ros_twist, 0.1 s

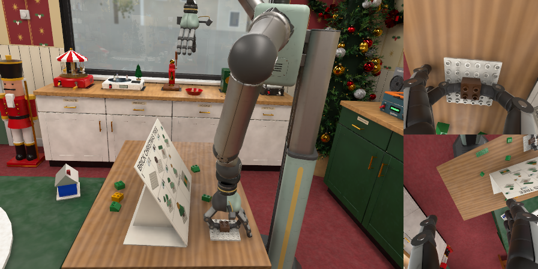R 409 -39 525, 0 0 -100, 0 100 0, 126, tips 0 -75 145, 23 74 147, 0 74 147, -23 74 147. L 131 429 9, -3 -1 -100, 96 27 -3, 26, tips 0 23 127, 23 -79 144, 0 -21 129, -23 -79 144. Base. Camera 64 1167 621, 20 -91 -36, -97 -24 6

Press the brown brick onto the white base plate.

right_twist: {linear: {x: 0.000, y: 0.000, z: 0.000}, angular: {x: 0.00, y: 0.00, z: 0.00}}
right_gripper: {position: 0.126}
right_thumb: {thumb_x: 0.000, thumb_y: 0.000, thumb_z: 0.000}
right_index: {index_x: 0.000, index_y: 0.000, index_z: 0.000}
right_middle: {middle_x: 0.000, middle_y: 0.000, middle_z: 0.000}
right_ring: {ring_x: 0.000, ring_y: 0.000, ring_z: 0.000}
left_twist: {linear: {x: 0.001, y: 0.001, z: 0.006}, angular: {x: 0.00, y: 0.00, z: 0.00}}
left_gripper: {position: 0.011}
left_thumb: {thumb_x: 0.000, thumb_y: 0.035, thumb_z: 0.020}
left_index: {index_x: 0.000, index_y: 0.000, index_z: 0.000}
left_middle: {middle_x: 0.000, middle_y: -0.050, middle_z: 0.039}
left_ring: {ring_x: 0.000, ring_y: 0.000, ring_z: 0.000}
cmd_vel: {linear: {x: 0.000, y: 0.000}, angular: {z: 0.00}}
